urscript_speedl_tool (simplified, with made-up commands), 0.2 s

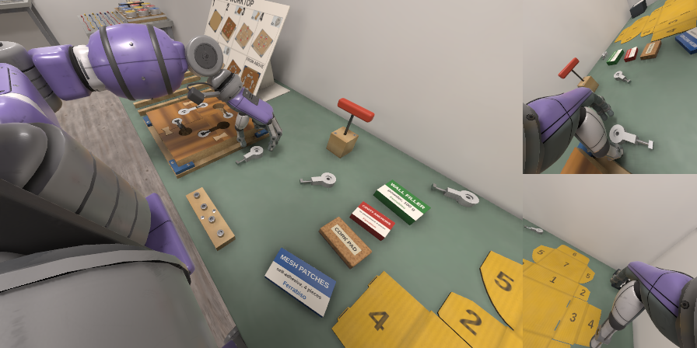R 386 95 -310, 0 100 0, 89 0 46, 96, tips 15 -12 123, 21 106 124, 4 106 125, -13 107 122. L -11 339 400, 0 100 0, -99 0 10, 56, tips 15 -11 125, 24 -83 126, 7 -82 126, -10 -40 66. Base. Head 53 49. Camera 379, 0 76 66, 100 0 0

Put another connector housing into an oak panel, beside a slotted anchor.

right: speedl(in_tool([0.000, 0.000, 0.000, 0.00, 0.00, 0.00]), a=5)
right: rq_move(0)
right: set_thumb([0.000, 0.000, 0.000])
right: set_index([0.000, 0.000, 0.000])
right: set_middle([0.000, 0.000, 0.000])
right: set_ring([0.000, 0.000, 0.000])
left: speedl(in_tool([0.002, 0.004, 0.060, 0.00, 0.00, 0.09]), a=5)
left: rq_move(129)
left: set_thumb([0.000, 0.000, 0.000])
left: set_index([0.000, 0.004, -0.005])
left: set_middle([0.000, 0.006, -0.005])
left: set_ring([0.000, 0.000, 0.000])
set_base([0.000, 0.000, 0.00])
set_head([0.00, 0.00])
